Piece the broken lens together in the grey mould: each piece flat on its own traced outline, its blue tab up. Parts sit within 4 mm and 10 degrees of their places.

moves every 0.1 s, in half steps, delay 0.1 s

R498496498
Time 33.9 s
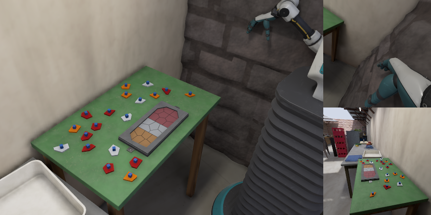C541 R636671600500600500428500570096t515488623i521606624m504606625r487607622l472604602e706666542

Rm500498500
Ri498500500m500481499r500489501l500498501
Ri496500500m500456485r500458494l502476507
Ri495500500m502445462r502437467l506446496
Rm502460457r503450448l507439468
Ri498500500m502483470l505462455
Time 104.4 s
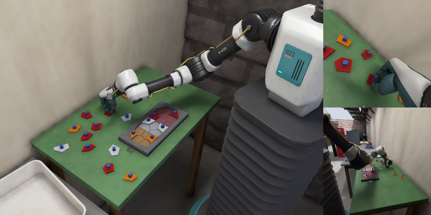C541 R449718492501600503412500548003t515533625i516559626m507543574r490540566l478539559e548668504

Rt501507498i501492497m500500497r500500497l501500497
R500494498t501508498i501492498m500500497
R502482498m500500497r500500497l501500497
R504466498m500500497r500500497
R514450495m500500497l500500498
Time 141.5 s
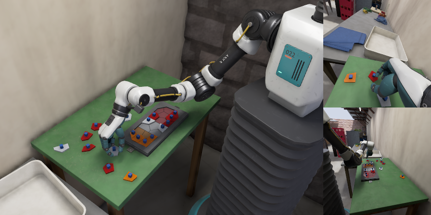C541 R465706417518595476419500442010t515529624i515565625m506544573r490540566l479540559e547675481

R472510476498510500500
R487514485
R497518494
R500520498500502502500
R502516500
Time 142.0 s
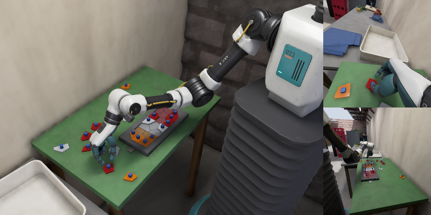C541 R459710412517595474416500446010t515529624i515565625m506543574r490540566l479539559e544673470

R504510500
R502504500
hold
hold
hold
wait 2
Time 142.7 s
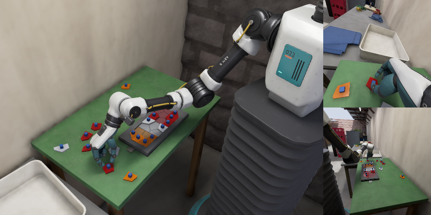C541 R459713412516595473415500447010t515529624i515565625m506543574r490540566l479539559e544674470

R506494500
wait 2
R502496500
hold
R502498500
R502508500
R502518500502500500500
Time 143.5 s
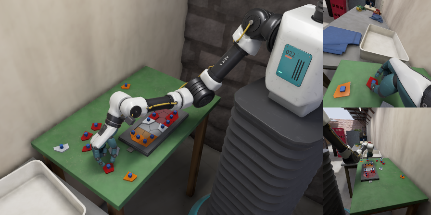C541 R459713413516595474415500447010t515529624i515565625m506543574r490540566l479539559e545674470

R504520500
R504514500t499503500i500495500
R502508500
R502502498t500503500i501495500
Rt500503501i500496500
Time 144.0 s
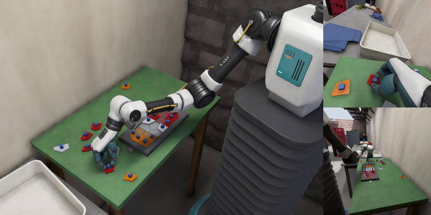C541 R459718413516595474415500447007t515531624i515562626m506544574r490540566l479539559e545674469

Ri500497500
Rt500504500i500498500
Ri501496499
R502496500t501507497i502492497m500500497r500500497l500500498
R502484500t501506498i501492497
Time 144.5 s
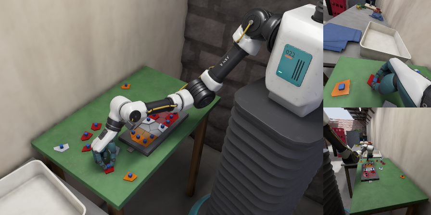C541 R459718413516595474415500447002t515534625i516559626m506544574r490540566l479539559e545674469

R504466502500498500500t501508498i501492498m500500497r500500497l501500497
R509448511500492500500m500500497r500500497
R518440522500484500500m500500497l500500498
R527448534500472500500m500500497r500500497l500500498
R534464545500464500500
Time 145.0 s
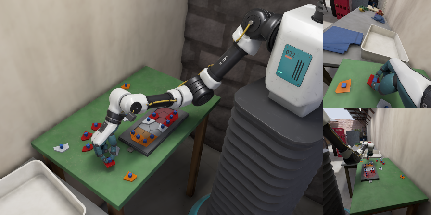C541 R460709415518595475418500442001t515534625i516557626m506544569r491540561l479539556e544673474

R536482549498462500500m500500497r499501498l500501498
R538492549498462500500
R538496549498460500500
R538496549500460500500m500501498r500501499l500501499
R536496549500462500500
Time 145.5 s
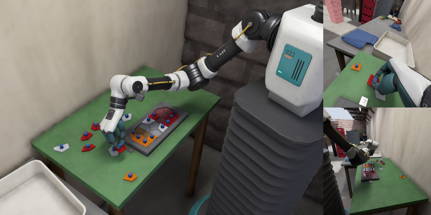C541 R470705428525595482442499418001t515534625i516557626m506544566r490541559l478541553e542669492

R536498549500462500500
R538498549498460498500r500501499
R538496549498460498500
R538496549500462500500
R536498549500462500500
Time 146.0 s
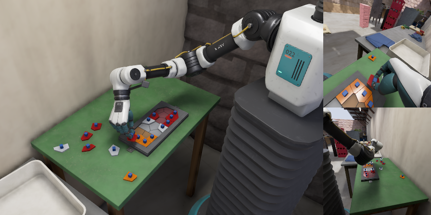C541 R479705442529595491475499403002t515534625i516557626m506545564r490542558l478541552e540661505

R536498549500462500500
R538496547500462498500
R538496547500460498500
R538498549500460500500
R538498549500462500500
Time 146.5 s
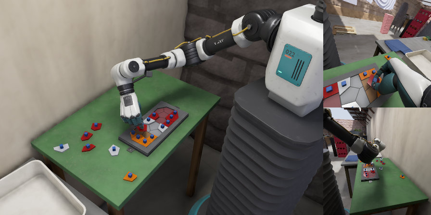C541 R489705455531595502510498401002t515534625i516557626m506545564r490542557l478541552e540655513

R538496547500462500500
R538496547500462498500
R538496549500462498500
R538496549500462498500
R538498549500460500500
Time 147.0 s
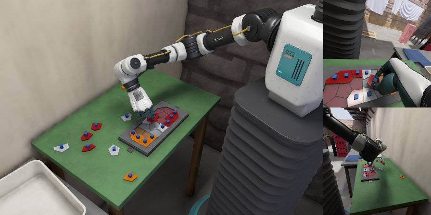C541 R498705469529595511543498410002t515534625i516557626m506545564r490542557l478541552e541650520

R538498547500460500500
R538498547500462500500
R535500541500468498500
R529502535502472498500
R520510524502480498500
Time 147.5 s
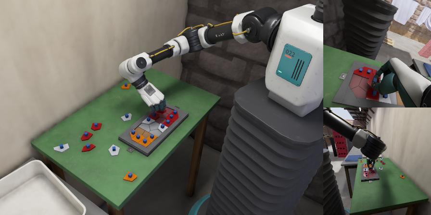C541 R507705482523595520571497430002t515534625i516557626m506545564r490542557l478541552e543645527

R513516515500488500500t501506498i500494498
R507520507500494500500t500502499i500498499
R504520500t500501500i500499500
R500516496t500501500
R500510498i500498499m500499510r500498509l501498507
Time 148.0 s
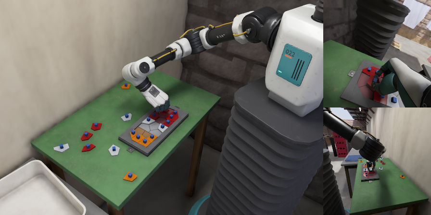C541 R510710487521595523579497438003t515533625i516558626m506545564r490542557l478541552e545648526

Rt501507498i501493497m500499508r500498507l501498506
Ri501493498m500499504r500500503l500499502
Rt501508498i501493498m500500497r500500497l500500498
Rr500500497
R500498498m500500497r500500497l501501498
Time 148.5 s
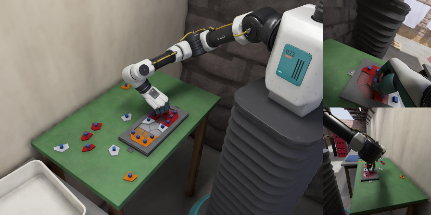C541 R510711486521595523579497438002t515534624i516557626m507544571r490541563l478540556e546649525

Rm500500497r500501497l501501498
R502500498m500500497l500501498
R502502498500502504500m500500497r500501498l500501498
R502504496
R502504498502500502500
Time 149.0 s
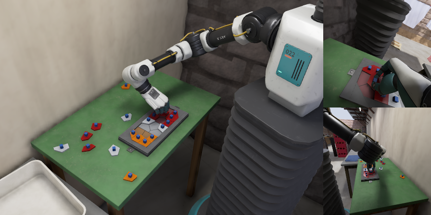C541 R510712486520595523578498438002t515534625i516557626m507544566r490541559l479541553e546649525

R502506496
R502504496
R500502496
hold
R502498498
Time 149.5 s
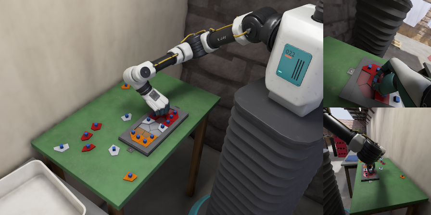C541 R510714486519595523578499438002t515534625i516557626m507544565r490542558l479541553e547651524

R502498498
hold
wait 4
R500498496
hold
hold
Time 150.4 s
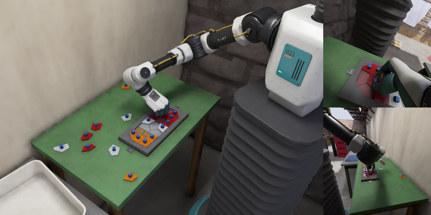C541 R510714486519595523578499438002t515534625i516557626m507544565r490542558l479541553e547652524

hold
Rt500504499i500496499
R500500498t499500500i500499500
R500498498t500498500i500502500
R502496498t500495500i500504500
R502486498t500493500i499508500m500500502r500500502l500499502
R500474498i499507500m500498504r500500503
R497468488496500502500t500499500m500500507r500500504l501498503
R492472473494500505500r499500504l501498503
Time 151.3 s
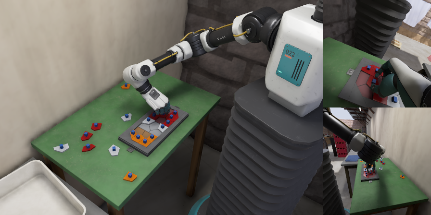C541 R510711485519595523578499438012t515527625i515565626m507543568r490541560l479540554e546650525

R482476446487498511500l500498503
R476478422481494514500i500499500m499500502r500500502l500500502
R470484407478494518500m499500502r500500502l500500502
R466492401476494518500
R466496401477494516500r500499501l500500501
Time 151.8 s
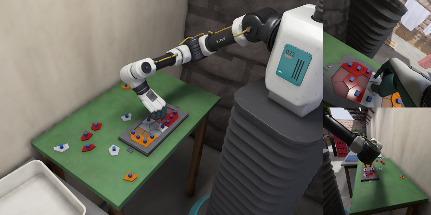C541 R504707467507599509580500441011t515528625i515565626m506543573r490541565l479539559e544653520

R466496401479494516500m500500501r500499501
R466496399481494514500
R466498399481494514500
R466498401483494513500
R466498401485494513500
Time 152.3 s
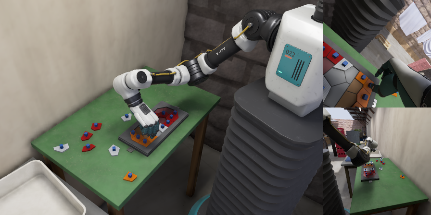C541 R494707440494599490584499446011t515528625i515565626m506543574r490540566l478539559e542667496

R466498399485494511500
R466498403485494509500
R468498405487494509500
R469500411489494507500
R476502428494496505500
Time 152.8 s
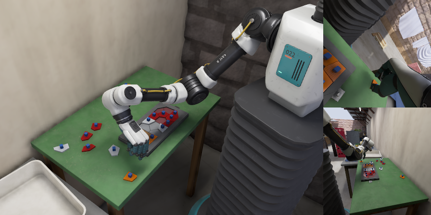C541 R484707414488596476587499451011t515528625i515565626m506543574r490540566l478539559e538669469

R482502446496498506500
R491506465496498504500
R497510482
R500514494
R502514498500500502500
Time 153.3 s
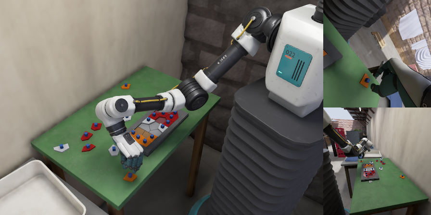C541 R480710403486595473588499453011t515528625i515565626m506543574r490540566l478539559e536666456

R502512498
R502510498
R502504500
hold
hold
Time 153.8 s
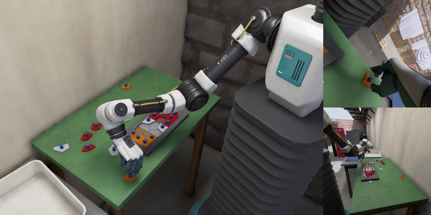C541 R480713403486595473588500453011t515528625i515565626m506543574r490540566l478539559e536666455

hold
hold
R504496500
hold
R504496500
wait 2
R504508500
R504518500
R504520500
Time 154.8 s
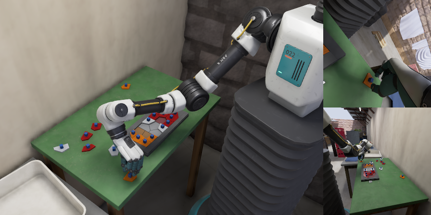C541 R481714403486595473588500453011t515528625i515565626m506543574r490540566l478539559e536666455

R502514500t500506500i501493500
R502508500
Rt500506500i501493500
R502498498t500502499i500496499
Rt500506498i500493498m500500498r500500499l500501499
